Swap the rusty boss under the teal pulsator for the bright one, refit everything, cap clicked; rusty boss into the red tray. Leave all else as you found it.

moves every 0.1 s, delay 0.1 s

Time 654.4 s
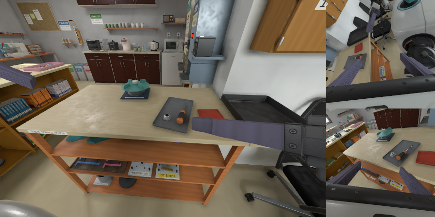C534 R527540299445546569583541539128e618559239 L446520278579560514491534407128e363542240

hold
R500498500 L500498500
R500494500e500494500 L500493500e500494500
R500487500e500487499 L500488500e500487499
R500481500e500481499 L500482500e500482499
R500478500e500478500 L500477500e500477500
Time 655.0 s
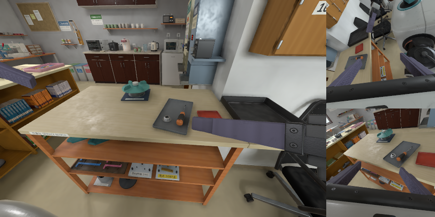C534 R527540299445546569583541539128e618560239 L446520278579560514491534407128e363544240

R500474500e500475502 L500473500e499474503
R500472500e500474503 L500473500e499474504
R500476500e500476501 L500477500e500477501
R500480500e500479500 L500479500e500480499
R500481500e500481500 L500480500e500480500
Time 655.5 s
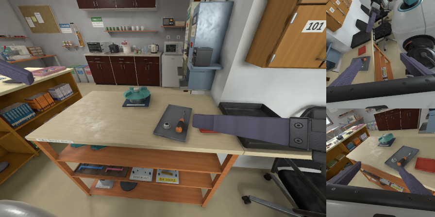C534 R527538299445546569583541539128e618558240 L446518278579560514491534407128e363542241

R500481500e500482499 L500481500e500482500
R500480500e500480500 L500480500e500480500
R500481500e500481500 L500481500e500481499
R500481500e500481500 L500481500e500481500
R500480500e500480500 L500480500e500481500
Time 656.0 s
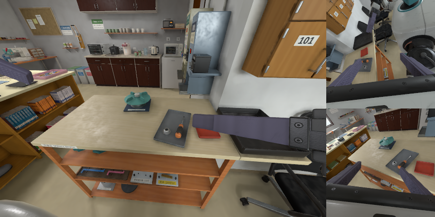C534 R527538299445546569583541539128e618558240 L446518278579560514491534407128e363542241

R500481500e500481499 L500481500e500481499
R500481500e500481499 L500481500e500480499
R500482500e500481498 L500482500e500481497
R500487500e501485496 L500487500e501485495
R500493500 L501493500e500493497
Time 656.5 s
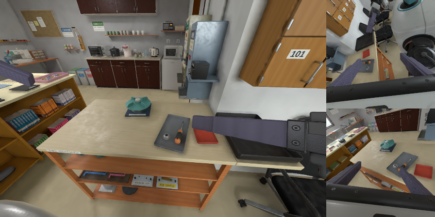C534 R527539299445546569583541539128e618559239 L446519278579560514491535407128e363543241

Le500497499
L500499500
hold
hold
hold
B500500502
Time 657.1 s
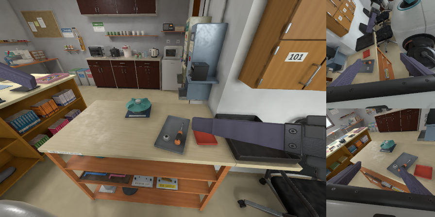C534 R527540299445546569583541539128e618559239 L446520278579560514491535407128e363542240

B500500507
B500500514
B500500522
L499500500 B500500530
B500500537
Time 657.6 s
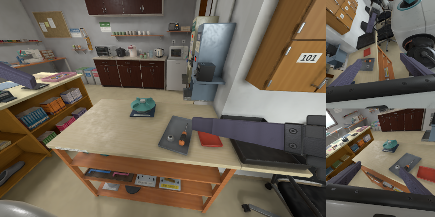C534 R527540299445546569583541539128e618559237 L446520278579560514491534407128e363542241

R499500500 B500500543
B500500550
B500500556
B500500561
B500500566
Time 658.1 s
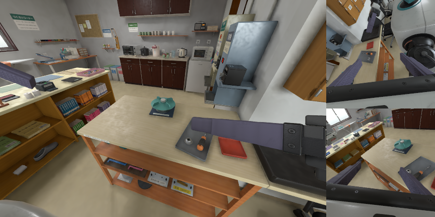C534 R526540299445546569583541539128e619559236 L446520278579560515491535407128e364542243

B500500570
B500500573
B500500576
B500500579
B500500581
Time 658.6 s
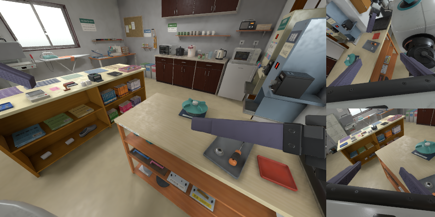C534 R526540299445546569583541539128e619559235 L446520278579560515491535407128e364542244

L499500499 B500500582
B500500582
L500500500 B500500581
B500500579
B500500577
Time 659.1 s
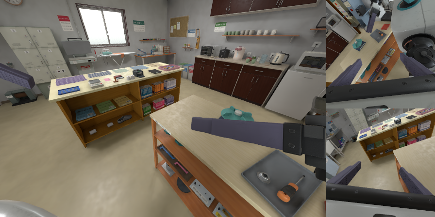C534 R526540299445547569583541539128e619559235 L445520278579560515491535407128e364543243

B500500575
B500500571
B500500567
B500500563
B500500558
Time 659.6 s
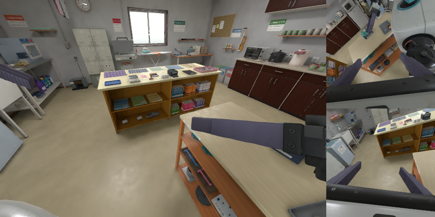C534 R527540299445547569583541539128e619559236 L445520278579560515491535407128e364543243

B500500551
B500500545
L501500500 B500500539
B500500532
B500500525
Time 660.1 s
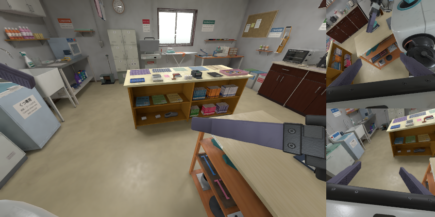C534 R527540299445547569583541539128e618559237 L446520278579560515491535407128e364543241

B500500518
R501500500 L501500501 B500500510
B502500503
B508500500
L500500500 B518500499
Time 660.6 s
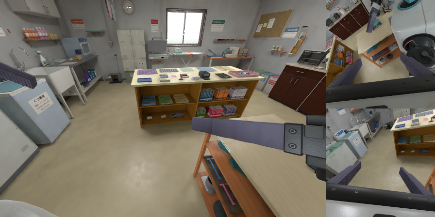C534 R527540299445546569583541539128e618559239 L446520278579560515491535407128e363542240

B529500500
B539500500
B547500500
B554500500
B560500500
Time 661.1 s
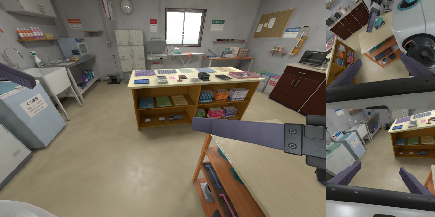C534 R527540299445546569583541539128e617559236 L446520278579560515491535407128e362542237

B564500500
B565500500
B565500500
B563500500
B560500500
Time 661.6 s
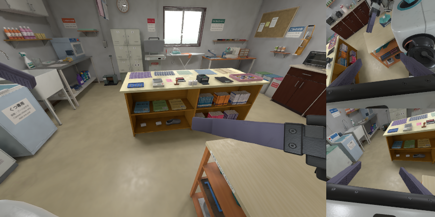C534 R527540299445546569583541539128e617559235 L446520278579560515491535407128e362542236

B555500500
B548500501
B540500501
B531500500
B521500499
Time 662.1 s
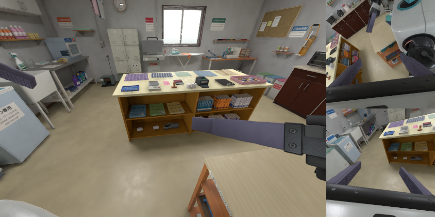C534 R527540299445547569583541539128e617559237 L446520278579560514491534407128e362542238

B510500500
B502500498
B499500492
B500500484
B501500476
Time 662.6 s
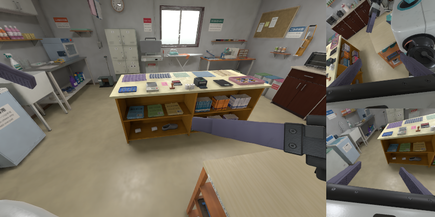C534 R527540299445546569583541539128e618559240 L446520278579560514491535407128e363542239

R501500500 L501500501 B501500468
B500500460
B500500453
B500500447
L501500501 B500500441
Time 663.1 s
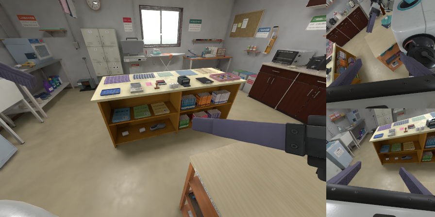C534 R527540299445546569583541539128e618559241 L446520278579560514491535407128e363542237

R501500500 B500500436
B500500431
B500500427
B500500424
B500500422
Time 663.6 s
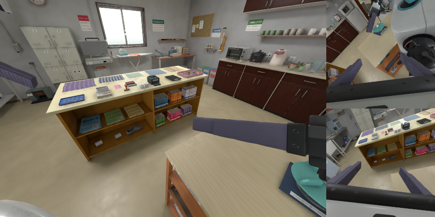C534 R527540299445546569583541539128e618559242 L446520278579560514491534407128e362542236

B500500420
B500500419
B500500419
B500500420
B500500422
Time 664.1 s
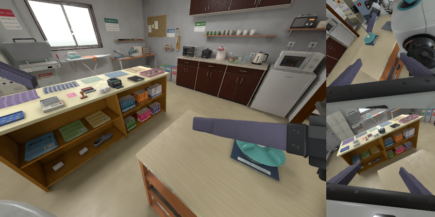C534 R527540299445546569583541539128e618559242 L446520278579560514491534407128e362542236

B500500424
B500500427
B500500431
B500500436
B500500441
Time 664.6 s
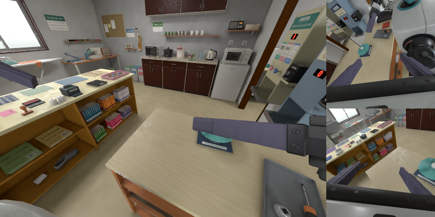C534 R527540299445546569583541539128e618559241 L446520278579560514491534407128e362542237

B500500447
B500500454
R499500500 B500500460
L499500500 B500500467
B500500475
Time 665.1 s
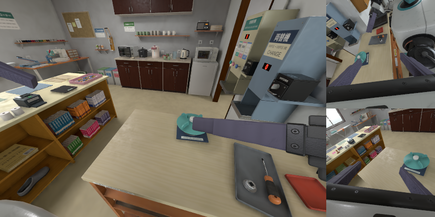C534 R527540299445546569583541539128e618559240 L446520278579560514491534407128e363542238

B500500484
R499500501 L499500499 B500500492
hold
R500500500 L500500500
hold
hold
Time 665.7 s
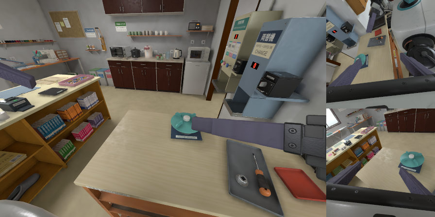C534 R527540299445546569583541539128e618559239 L446520278579560514491535407128e363542240

R502504506500500499460 L500502506500499500460
R504509513500499497460 L499505515499498500460
R507516523499498495460 L499510527498497501460
R510522532499498493500 L499514537498496501500
R513527539499498492460 L500516544498495501460
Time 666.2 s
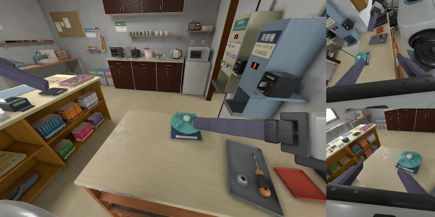C534 R529545307446550568584536540105e618560239 L445523287578561516494532406098e363542241

R514529541498498492460 L502517548497494502468
R514529542499498491460 L507517548497494502500
R514529542499498491460 L512516547498494501500
R515529542499498491465 L516515547498494501500
R515529543499498491500 L520515546498494501500
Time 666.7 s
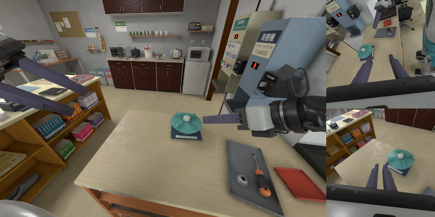C534 R537561330452560564587524543004e613564244 L449532312575563520502527404056e363536251

R514529543499498491500 L524516543498494501500
R514528543499498490500 L526516540498494501500
R515528543499498490500 L531515536498494501500
R515528542500498491500 L535516533498494501500
R514526540500498492500 L538517529497493501500
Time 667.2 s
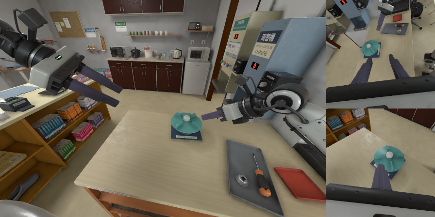C534 R545578354461570559588509547000e606563254 L464541334571566523511522403056e367534274

R512522536499499492500 L540517525497493501500
R508516526500499494500 L542519520497493501500
R505509516 L543522514497492501500e526508538
R503504508501500499500 L543523508497491501500
L541525506496491502500
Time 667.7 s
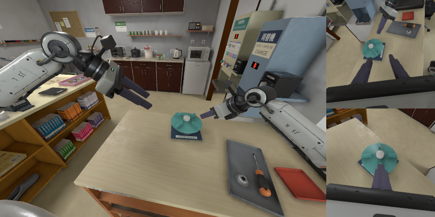C534 R550587368466574558587501550000e598561262 L486552346565570528523516404056e380540299

R500499500 L538528508495491502500
L536529512495490502500
L534527519496490502500
L531525526496491501500
L529524532496492501500
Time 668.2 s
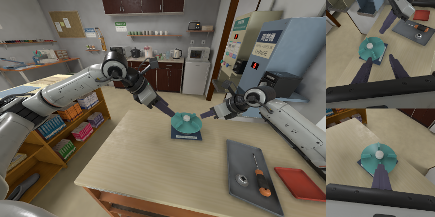C534 R550587368467574558587500550000e598561262 L507568353557576532540509409056e398545315

L529523535496493501500
L529523536497492502500
L529523536497492502500
L529522536497492501500
L528521536497492501500
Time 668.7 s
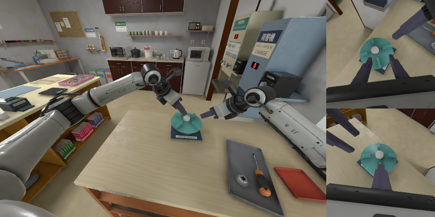C534 R550587368467574558587500550000e598561262 L523581372550580533552503415056e420549324

L526520534497493501500
L524518531498494501500
L517513522498495501500
L511507514499497500500
L505502507
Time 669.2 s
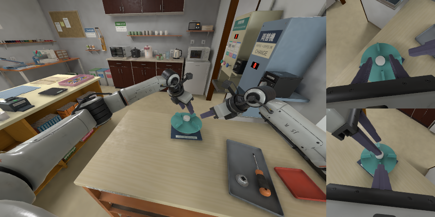C534 R550587368467574558587500550000e597561262 L535591387543584534561500421056e442550327

L501500503
hold
hold
R498507505 L500506500
R495515511 L500513501
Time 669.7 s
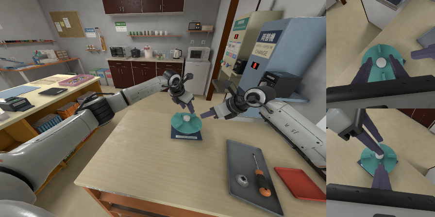C534 R550587369467574558587500550000e598561262 L536591389544583534562500421056e444550327

R491525517 L500522502
R490530520 L500527502
R492529517500501499500 L500526501
R495523511 L500521501
R498518505500500500500 L500514500
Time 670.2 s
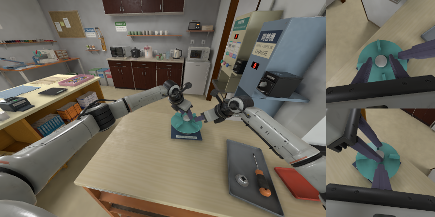C534 R545602377467575558587500549000e589564267 L536604389544583534562500421056e444555325

R500515501 L500508500500499500460
R501510500 L500504500500499500460
R501512500 L500502500500500500460
hold
L500501501500500500460
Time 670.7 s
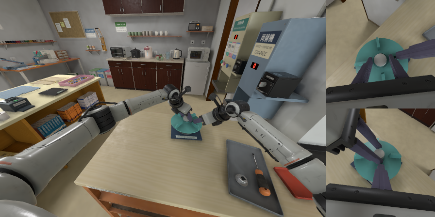C533 R545605379467574559587500550000e588566268 L536607390544583535562500422044e444557326

L501501501499500500490
L501501501499500500490
L501501501500500500490
hold
hold
hold
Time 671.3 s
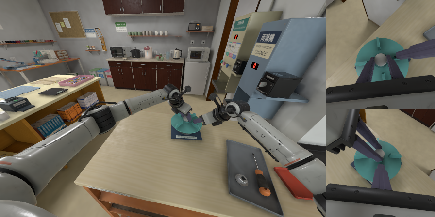C534 R545605379467574559587500550000e588566268 L536607390543583535562500422041e444557326

hold
L500500500
L500497500
L500493500
L500489500
L499490501
L500491502
L500491502
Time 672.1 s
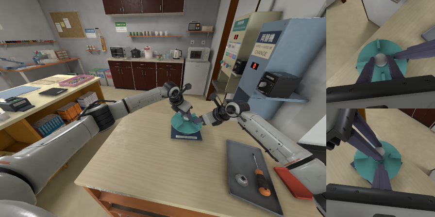C533 R545605379467574559587500550000e588566268 L536603389544583535562500422041e443556326

L500492501
L500494501
L500496502
L501498502
hold
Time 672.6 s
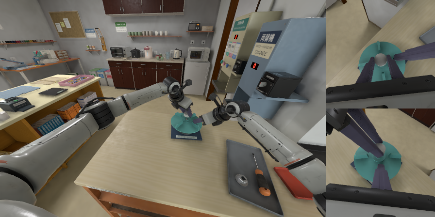C533 R545605379467574559587500550000e588566268 L536598389544583535562500422041e444553327

hold
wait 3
L500503502
L500504503
L500503502
hold
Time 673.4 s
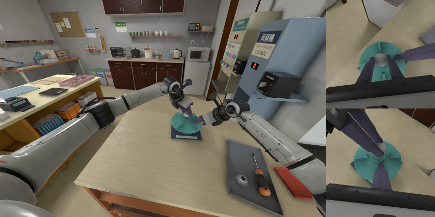C534 R545605379467574559587500550000e588566268 L536598390544583535562500422041e444553327

hold
R500508500 L495501501500499500500
R501503500 L489500501500497500500
R502494498498501499500 L478500500499495500500
R504485496499502499540 L468499498499492500500
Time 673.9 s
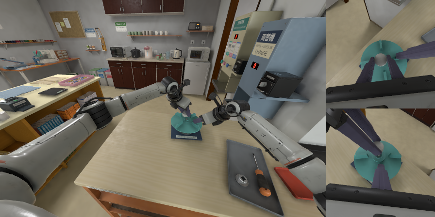C534 R545605378467575558587500549000e588566267 L532598389543583536565500424041e441554326

R510480490499505500540 L459499497500490500500
R517484481497508500540 L453500496500488500500
R526491473496511500540 L451501496499488500500e460497493
R532498467496513500522 L452501497499488500500
R535504464495515500500 L455506497499489501500
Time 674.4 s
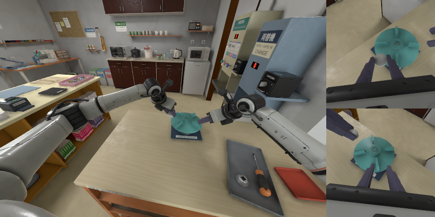C534 R555597368476577559593501536043e596564262 L508598387534583544579500439041e421554323

R535506463495516500500 L460513497500490501500
R535508462495516500500 L468522498500492500500
R535510462494515500500 L477530498500494500500
R536511462494515500500 L487535499
R536511461494516500500 L495536500500498500500
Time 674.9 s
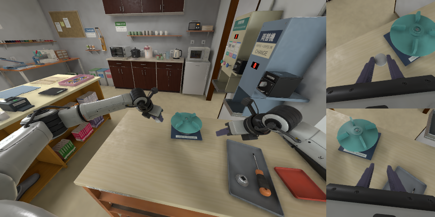C534 R574601347493582556600503507043e610566247 L490609386527583549588500452041e407556318

R535511461494516500500 L498535500
R535511462495516500500 L500533500
R535511462495516500500 L500527500
R535510462494515499500 L500520500
R532509464494514499500 L500512500
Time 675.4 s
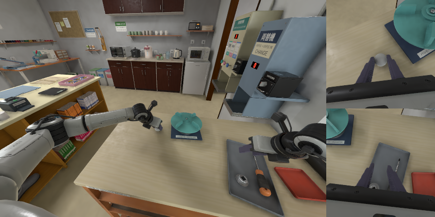C534 R594607326510587548597502476043e619566230 L489626386527583549588500453041e407563315

R528508468495513500500 L500506500500500500515
R520506477497509500500
R512504486498505500500
R506502494
R502501499499501500500
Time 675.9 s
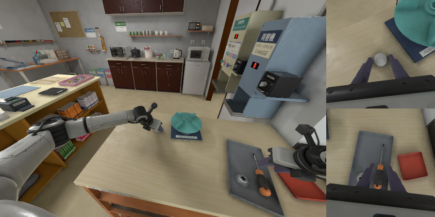C534 R605610313517590540591500459043e623564219 L489629386526583549588500453056e407565315

hold
hold
hold
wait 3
L500499499
L500498498
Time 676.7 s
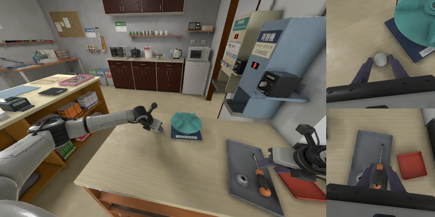C534 R605610313518590539591500459043e623564219 L489629386526583549588500453056e407565315

hold
hold
hold
R500505501 L500497501
R501510502 L500491500
R502518503 L501483498499500500500
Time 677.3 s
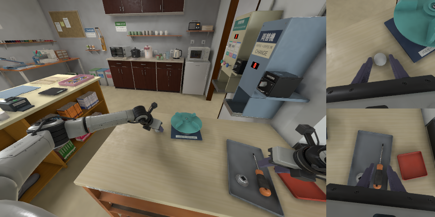C534 R605611313518590539591500459043e623565219 L489628386527583549588500453056e407564315

R502523504 L502476496498500499492
R501523504 L507471489496499496500
R501521503 L512468482493499494500e497485503
R501519501 L517467474490498492500e498486503
R501516500 L520466469488497490500
